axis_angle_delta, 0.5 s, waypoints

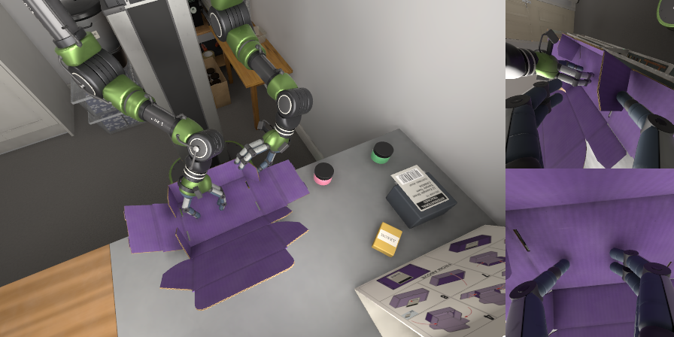R 450 -53 22, 24 4 -97, -2 100 4, 59, tips 0 -39 146, 12 37 147, -12 37 147. L 404 109 89, 14 -87 -48, -7 47 -88, 80, tips 0 49 146, 12 -48 147, -12 -47 146. Base. Camera 847 -5 753, -54 15 -83, 38 92 -8

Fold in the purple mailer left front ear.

right position: 0.0 0.0 -0.9; rotation: 0.95 0.14 0.27 1.3; gripper: 6.0; thumb: 0.0 0.0 0.0; index: 0.0 0.3 0.1; middle: 0.0 0.1 0.0
left position: -1.4 -7.0 -1.2; rotation: -0.35 -0.02 -0.94 6.5; gripper: 7.9; thumb: 0.0 -0.1 0.0; index: 0.0 0.0 0.0; middle: 0.0 0.0 0.0
base: 0.0 0.0 0.0
